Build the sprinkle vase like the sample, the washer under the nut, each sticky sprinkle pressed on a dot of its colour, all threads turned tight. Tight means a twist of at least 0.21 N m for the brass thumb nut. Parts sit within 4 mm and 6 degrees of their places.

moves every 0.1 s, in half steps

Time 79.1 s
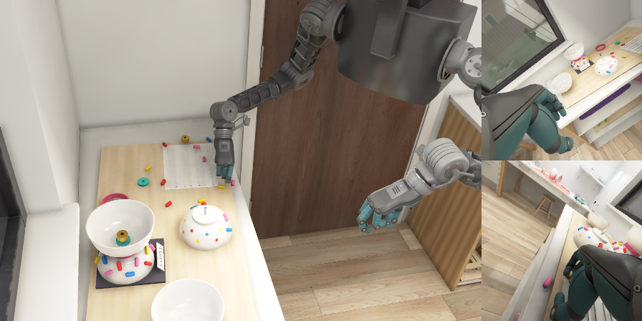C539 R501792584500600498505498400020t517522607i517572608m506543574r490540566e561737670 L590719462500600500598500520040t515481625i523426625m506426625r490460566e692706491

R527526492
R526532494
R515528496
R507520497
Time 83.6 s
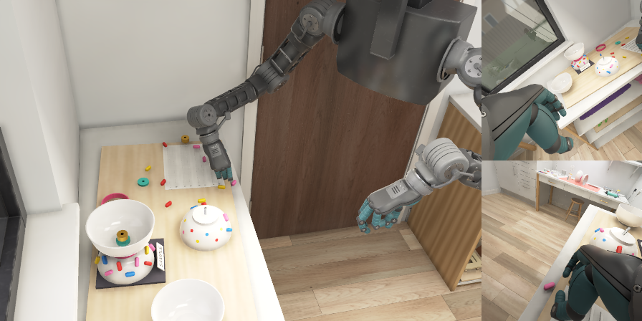C539 R501787582520596521532514406015t516525606i517568608m506543574r490540566e539735661 L590719462500600500598500520040t515481625i523426625m506426625r490460566e692706491

R507520505458486532500
R503518502469492524500i500501500
R502514501483496515500
R500508500493498507500
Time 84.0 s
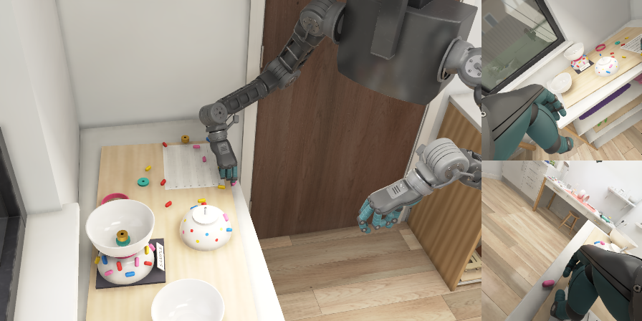C539 R502791582502600499538499407015t517526606i517569607m506543575r490540566e549735668 L590719462500600500598500520040t515481625i523426625m506426625r490460566e692706491

hold
hold
hold
R513512499
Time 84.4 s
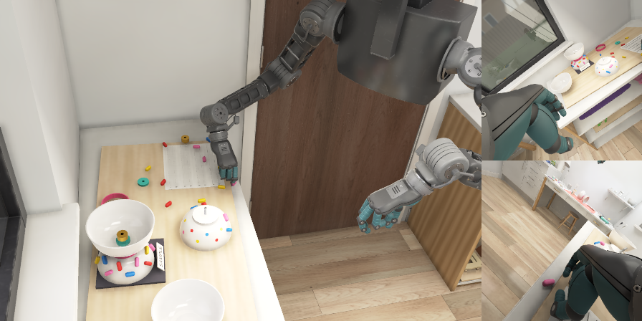C539 R502792582500600499538499407015t517526606i517569607m506543575r490540566e549735669 L590719462500600500598500520040t515481625i523426625m506426625r490460566e692706491

R526524498498502499500
R526530501
R516530501
R506522499
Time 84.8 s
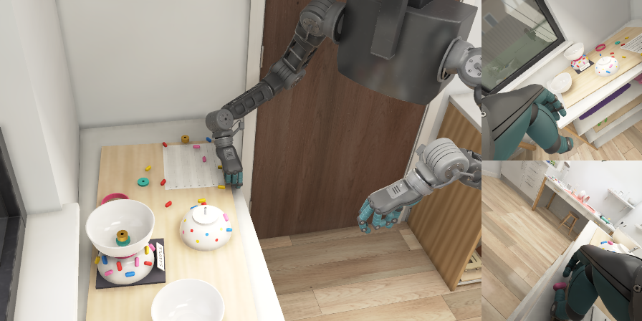C539 R506797582501600498537498407015t518526606i517569607m506543575r490540566e553736669 L590719462500600500598500520040t515481625i523426625m506426625r490460566e692706491

R501514498
R502516501
Rt498499501
R503516499
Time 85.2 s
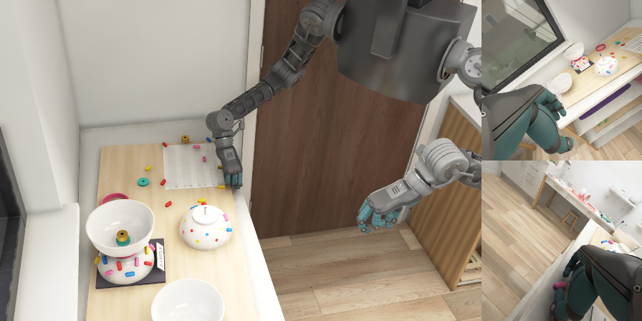C539 R506797582500600499537499407015t519526605i517569607m506543575r490540566e553736669 L590719462500600500598500520040t515481625i523426625m506426625r490460566e692706491

Rt497499501
Rt497499501
R502516501
R502514501t498505501i500494500
R502506501t499506501i500498500
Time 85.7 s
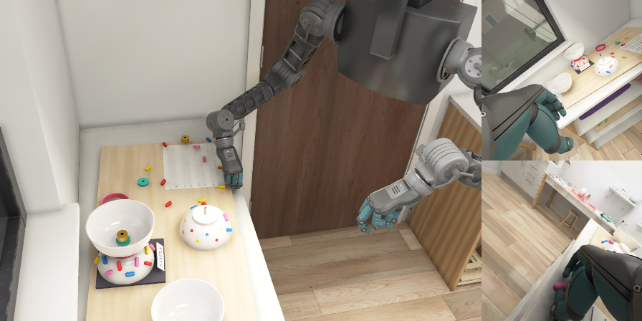C539 R506797582500600500537500407013t518526606i517566608m506543575r490540566e553736669 L590719462500600500598500520040t515481625i523426625m506426625r490460566e692706491

R502498501t499504500i500497499m500500498r500500499
R500494500t500506498i501496498m500500497r500500497
R498492499t500506497i501494497m500500497
Ri501495498m500500497r500500497
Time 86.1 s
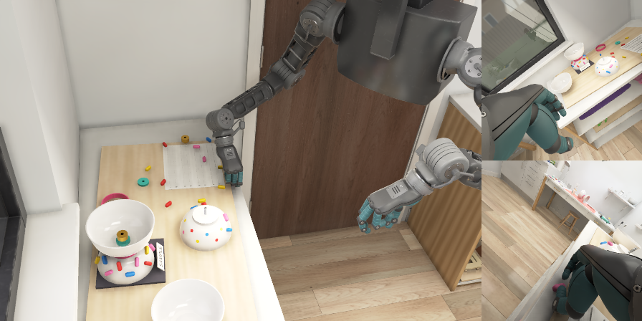C539 R506796582501600498537498407003t518533604i518561605m506543571r490540563e553736669 L590719462500600500598500520040t515481625i523426625m506426625r490460566e692706491

R500496500t500504499i500496499m500500497r500500497
R500496500t500499502i500499503m500500503r500500503e505502496
R499494502t500500502i500498503
R500494500t500497502i500502502
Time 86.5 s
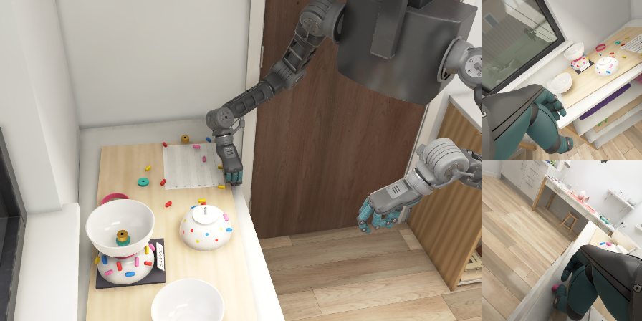C539 R506795582501600498537498407001t518534606i518559607m506543573r490540565e553736669 L590719462500600500598500520040t515481625i523426625m506426625r490460566e692706491

R500494500t500502499i500498499m500501500r500501500
R500492500t500502500i500499500m500501501r500500501
R500488500t500502499i500497499m500501500r500499500
R500478500t501503498i501496498m500500498r500500498
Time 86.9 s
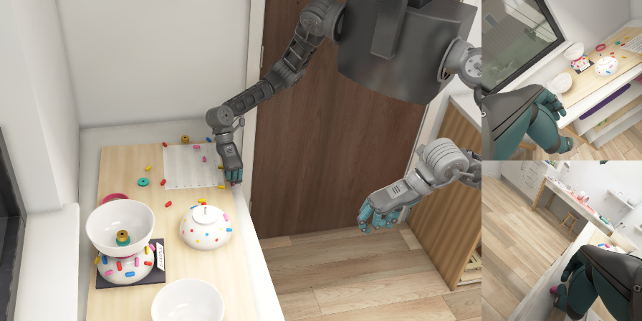C539 R506794582501600498537498407000t518536606i518558607m507544574r490540566e553736670 L590719462500600500598500520040t515481625i523426625m506426625r490460566e692706491

R499472502t500506497i501494497m500500497r500500497
R499482502t500499501i500500501m500500501r500500501
R500494500t500500501i500499501m500500501r500500501
Rt499497502i499504502m500500502r500500502
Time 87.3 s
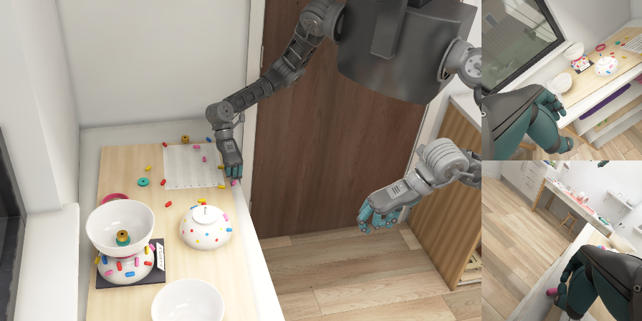C539 R506790582501600498537498407000t518538605i519555607m507544573r490540565e553735671 L590719462500600500598500520040t515481625i523426625m506426625r490460566e692706491

Rm500500501
R500500500t500493501i499508501
R500496500t500489501i499511500
R497492501t500490501
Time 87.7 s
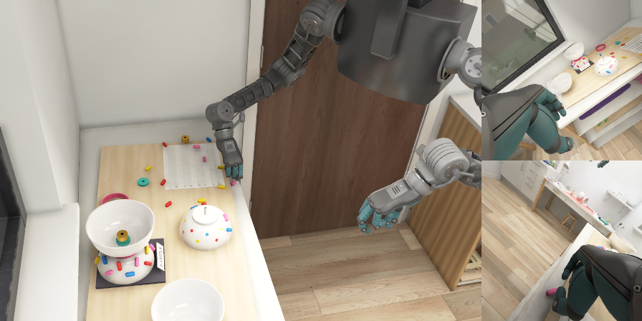C539 R506789582501600498537498407010t517529606i518565608m507544574r490540566e553735671 L590719462500600500598500520040t515481625i523426625m506426625r490460566e692706491

R482502502500498500500
R466512503
R473510503
hold
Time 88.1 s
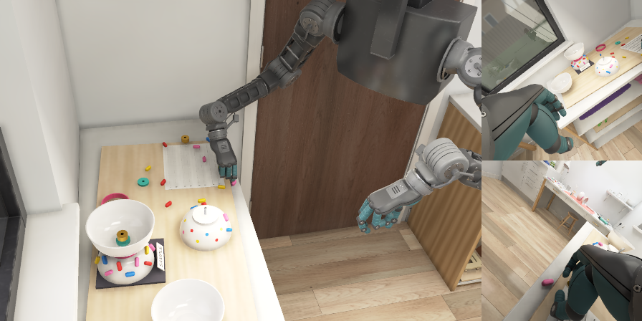C539 R501790583501600498538498407015t517526607i518568607m507544574r490540566e549735669 L590719462500600500598500520040t515481625i523426625m506426625r490460566e692706491

hold
hold
R500484500502506501500t499498500i499502500
R502472501502514501500
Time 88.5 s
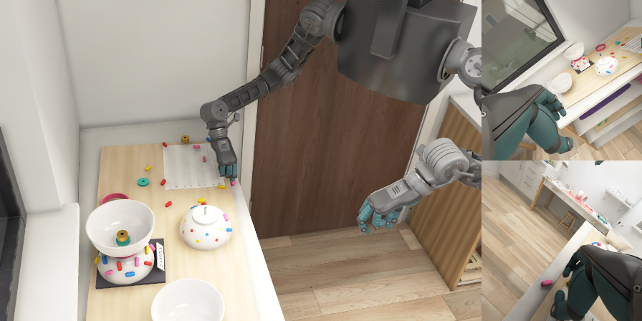C539 R501788583500600499535498406016t517525607i517569607m507544574r490540566e550735670 L590719462500600500598500520040t515481625i523426625m506426625r490460566e692706491

R502486504500526500500t500499500
R502508504499534502500
R503522502500526500500
R500524500500514500500
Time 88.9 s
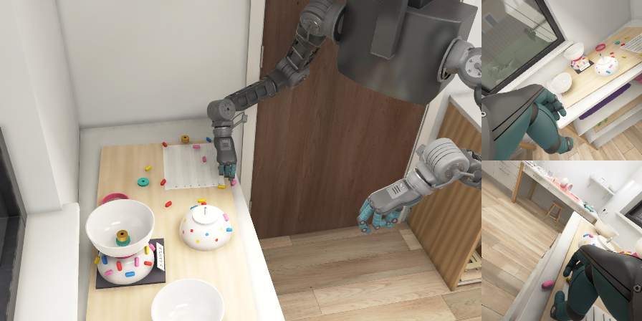C539 R502790583500600498516498401017t517524607i517570608m507544574r490540566e557736671 L590719462500600500598500520040t515481625i523426625m506426625r490460566e692706491

R498516499
R500506500
hold
hold
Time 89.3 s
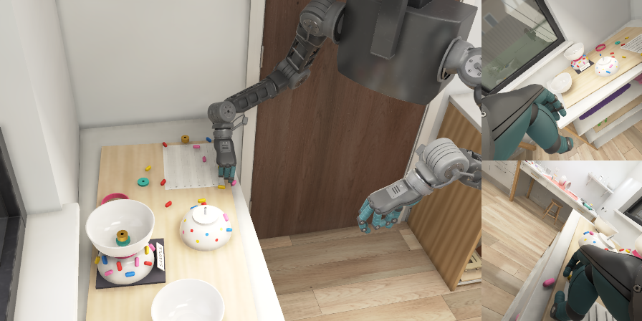C539 R502792583500600498515498401017t517524607i517570608m507544574r490540566e558736671 L590719462500600500598500520040t515481625i523426625m506426625r490460566e692706491

R512512496e515504493
R525524493
R525530493498500499500
R514528497
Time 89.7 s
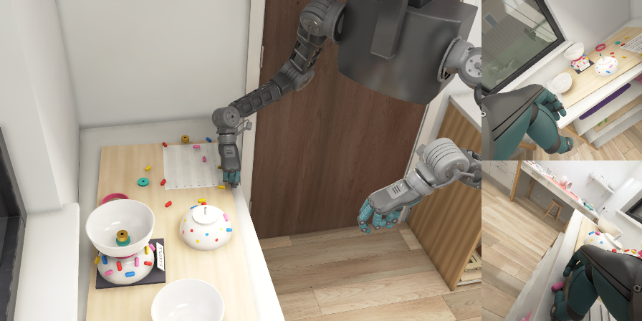C539 R506797582500600498515498401017t517524607i517570608m507544574r490540566e561737669 L590719462500600500598500520040t515481625i523426625m506426625r490460566e692706491

R504520501
R501514498
R501508498
R500504500
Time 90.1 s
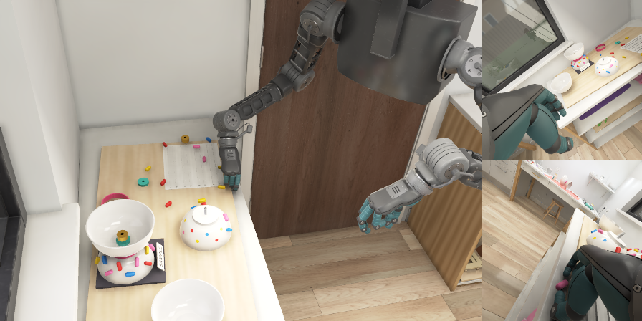C539 R506799582500600498515498401017t517524607i517570608m507544574r490540566e562737669 L590719462500600500598500520040t515481625i523426625m506426625r490460566e692706491

hold
R500502500
hold
Rt500499500
Rt500505500i500495500
hold
Rt500504500i500495500
Ri501495500
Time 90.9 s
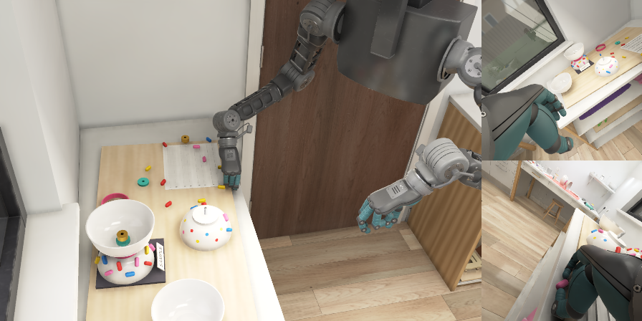C539 R506799582500600498515498401011t517528606i517565608m507544574r490540566e562737669 L590719462500600500598500520040t515481625i523426625m506426625r490460566e692706491

Rt501501500i501495500
Rt501502500i501495500
Rt500503500i500495500
Rt500504500i500495500
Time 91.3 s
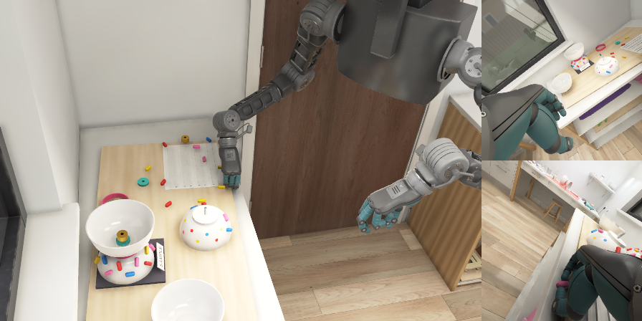C539 R506799582500600498515498401006t518531606i518559607m507544574r490540566e561737669 L590719462500600500598500520040t515481625i523426625m506426625r490460566e692706491

Rt500504500i500496500
Rt500504500i500496500
Rt501503498i501496498
Rt501511494i502489493m500500498r500500497
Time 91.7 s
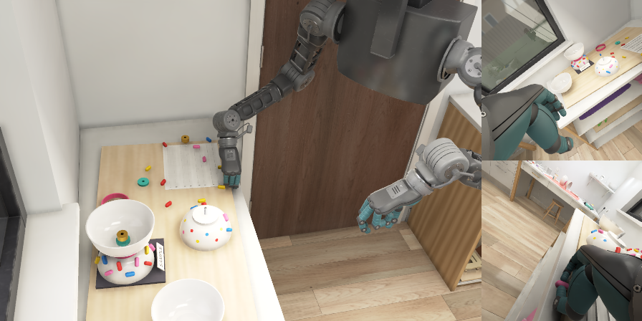C539 R506799582500600498515498401002t517533607i518557608m507544574r490540566e561737669 L590719462500600500598500520040t515481625i523426625m506426625r490460566e692706491

Rt502519489i504482487m500500497
Rt503521487i505480485m500500497r500500497
Rt503522486i505478484m500500497r500500497
Rm500500497
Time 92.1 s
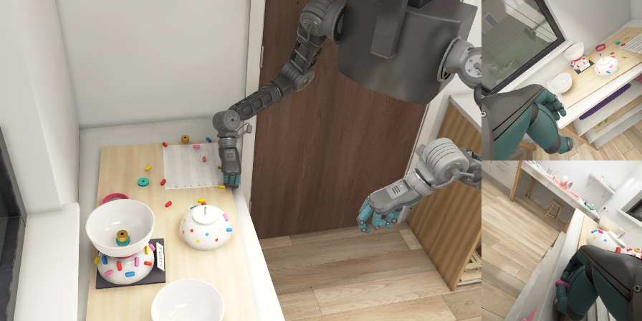C539 R506799582500600498516498401001t518534606i519557608m507544570r490540562e561737669 L590719462500600500598500520040t515481625i523426625m506426625r490460566e692706491

Rm500500497r500500497
Rm500500497r500501497
hold
Rm500500497r500501497
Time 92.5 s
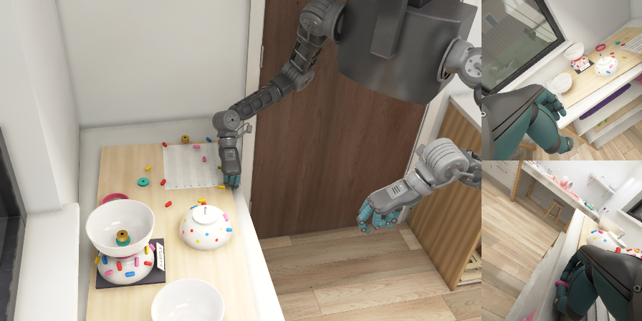C539 R506799582500600498516498401001t518534607i519557608m507544567r490541559e561737669 L590719462500600500598500520040t515481625i523426625m506426625r490460566e692706491

R502500501496502499500
R502496501491502499500
R502496501491502499500m500501498r500501499
hold
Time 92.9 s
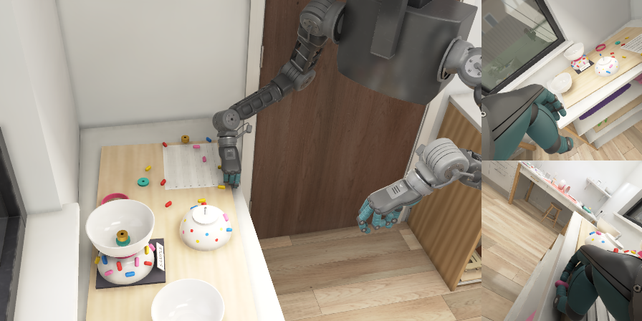C539 R506799582501600494515494401001t518534607i519556609m507544564r490542556e562737669 L590719462500600500598500520040t515481625i523426625m506426625r490460566e692706491

hold
R502492501497502498500
R502488501494502498500
hold
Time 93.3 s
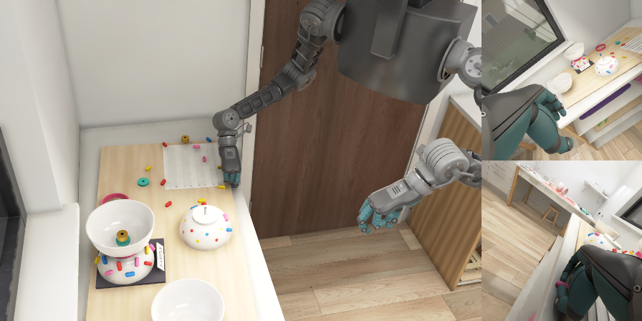C539 R506798582502600490515490402001t517535607i519556609m507545563r490543556e563737670 L590719462500600500598500520040t515481625i523426625m506426625r490460566e692706491

hold
hold
R500500500
Rt502517490i504483487
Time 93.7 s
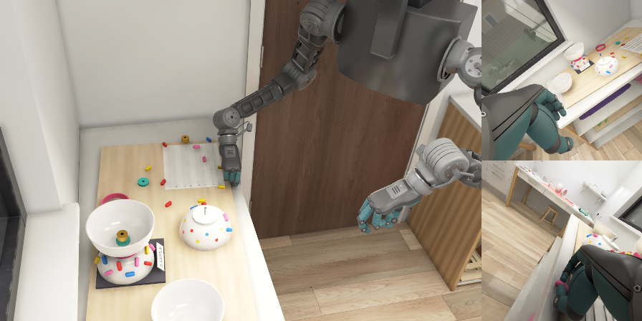C539 R506797582502599490514490402001t518534607i519556609m507545563r490543556e563737670 L590719462500600500598500520040t515481625i523426625m506426625r490460566e692706491

R498502499509500501500t500506497i501494496
R499504497515498503500t500499500i500501500
R499502497512498501500t500497500i500503500
R500498500t500494501i500506500
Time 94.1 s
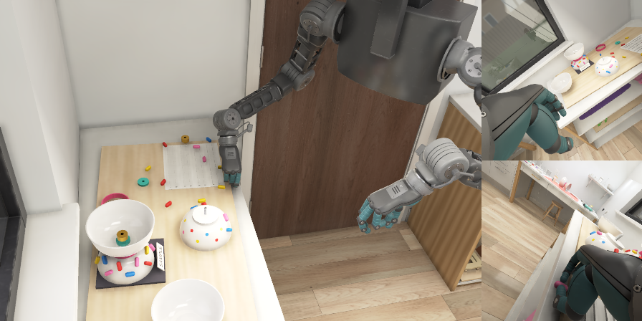C539 R506798582500600496515496401001t518534607i519556609m507545563r490543556e561737670 L590719462500600500598500520040t515481625i523426625m506426625r490460566e692706491

R500494500t499489500i498515499m500499505r500499504
R497488501t499492500i498512499m500499506r500499505
R481474506m500500506r500499506
R467464513m499500506r500499505
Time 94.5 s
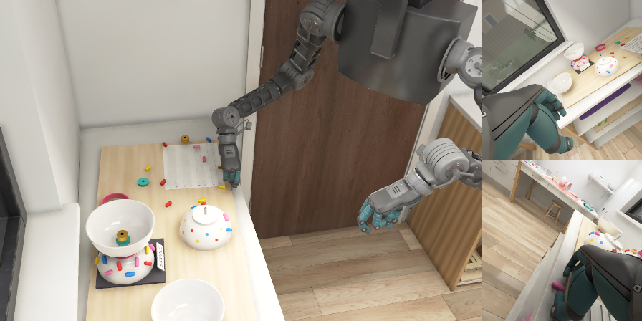C539 R505795582501600497515497401018t517524607i517570608m507544569r490541561e560736670 L590719462500600500598500520040t515481625i523426625m506426625r490460566e692706491

R473474511m499500505r500499505
R491492503t500500499
Ri500499500m500500502
hold
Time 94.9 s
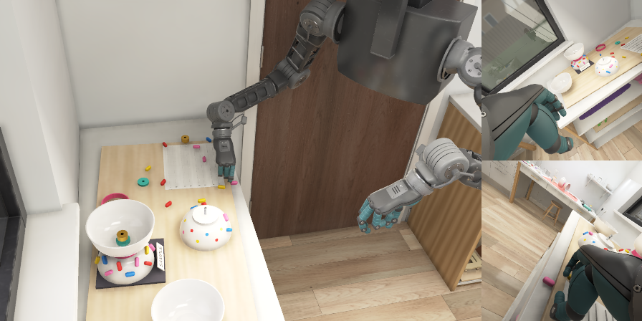C539 R501791584501600497515497401018t517524606i517570608m506544574r490540566e557736671 L590719462500600500598500520040t515481625i523426625m506426625r490460566e692706491

hold
hold
R500484500502496501500t500502500i501498499
R500474500502492501500t501509497i502491496m500500498r500500498
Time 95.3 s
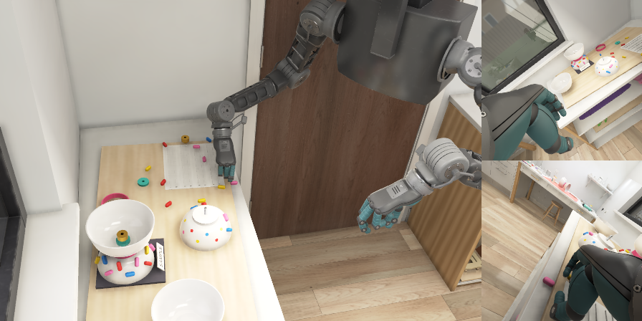C539 R501790584501600498516498401017t517524606i517569608m506544574r490540566e557735671 L590719462500600500598500520040t515481625i523426625m506426625r490460566e692706491

R500494500t500503499i501496499m501500500r500499500
R500518500500496500500t500510497i501490497m500500498r500500498e503506492
R503520499t499499501i499500501m500500501r500500501
Rt501506499i501493498m500500498r500501499
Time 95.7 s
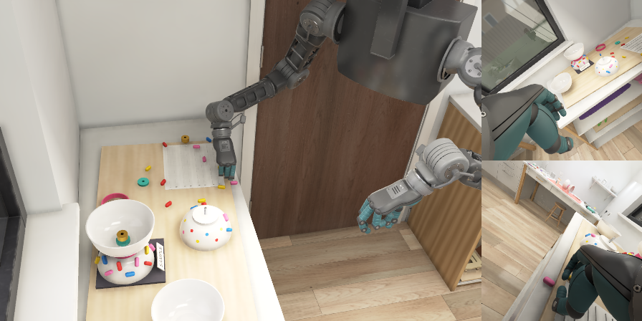C539 R502791584501600498520498402004t517532604i518560605m506544573r490540564e556736670 L590719462500600500598500520040t515481625i523426625m506426625r490460566e692706491

Rt500496503i499505503m500500502r500500502
Rt500497502r500500501
R503502499
R513512495t500498500
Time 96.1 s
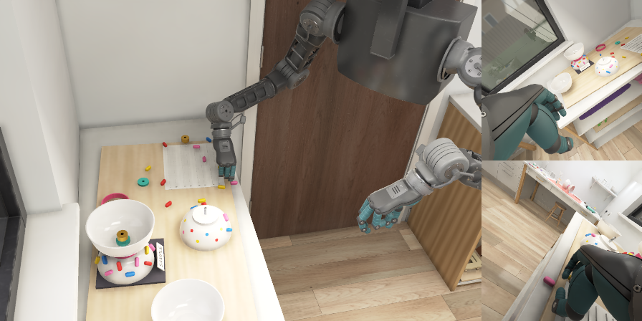C539 R501791584500600498520498402009t517530606i518564608m506544574r490540566e557736670 L590719462500600500598500520040t515481625i523426625m506426625r490460566e692706491

R526524491
R525530493
R515528496
R504522498
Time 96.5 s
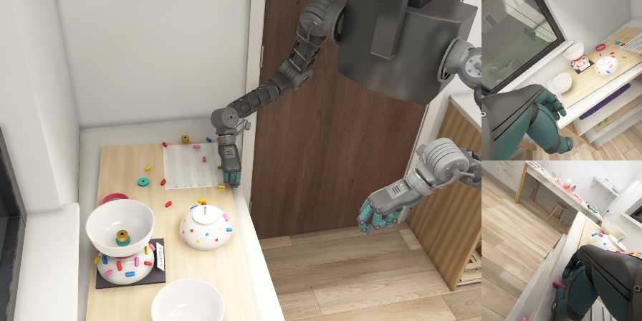C539 R506797582500600498520498402011t517529606i518565608m506544575r490540566e559737670 L590719462500600500598500520040t515481625i523426625m506426625r490460566e692706491

R501514498
R501508498
R500504500
hold
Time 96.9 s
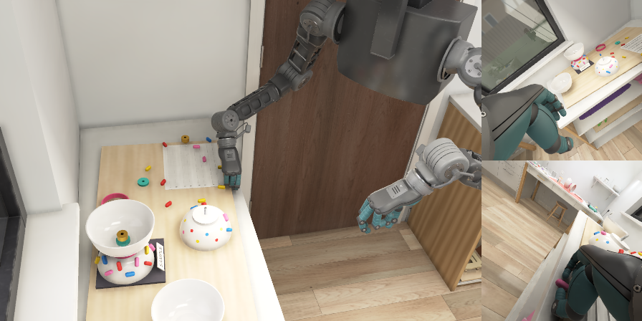C539 R506799582500600498520498402011t517529606i518565608m506544575r490540566e559737669 L590719462500600500598500520040t515481625i523426625m506426625r490460566e692706491

hold
R502502501t500505500i500495500
hold
Ri501495500
R500500500i500496500
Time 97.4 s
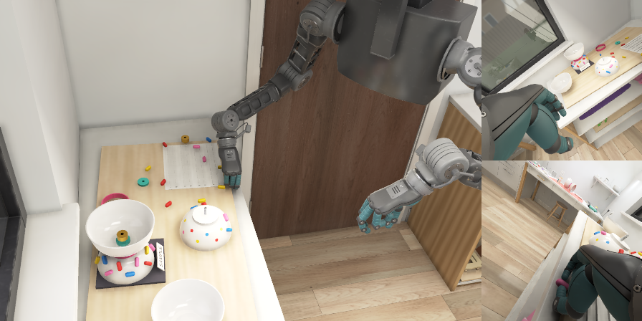C539 R506799582500600498520498402003t517533606i518560608m506544575r490540566e560737669 L590719462500600500598500520040t515481625i523426625m506426625r490460566e692706491

R500498500t500501500
R500496500t500502500
R500496500t500501500
R500496500t500501499i500497499m500500499r500500499
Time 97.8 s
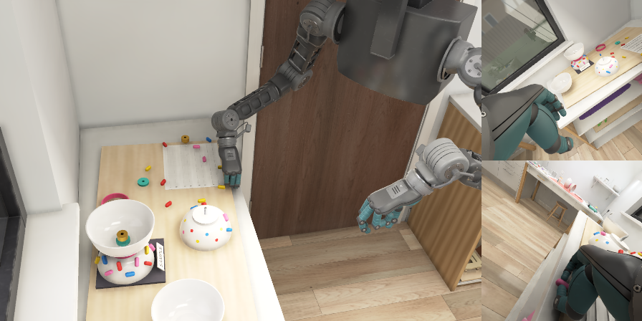C539 R506799582500600498520498402001t517534606i518559608m506544575r490540566e560737669 L590719462500600500598500520040t515481625i523426625m506426625r490460566e692706491

R500494500t501503497i501494497m500500497r500500497
R500492500t501505497i501493497
R500490500i501495497m500500497r500500497
R500488500t500507497i501494497m500500497r500500497
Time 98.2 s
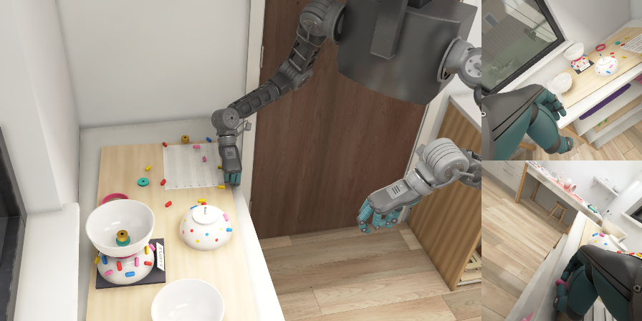C539 R506797582500600498520498402001t518534606i519557607m506544571r490540563e559737670 L590719462500600500598500520040t515481625i523426625m506426625r490460566e692706491

R500478500m500500497
R498472499t500506498m500500497r500500497
R497480501i501494497m500500497
Rt501505498m500500497r500501497
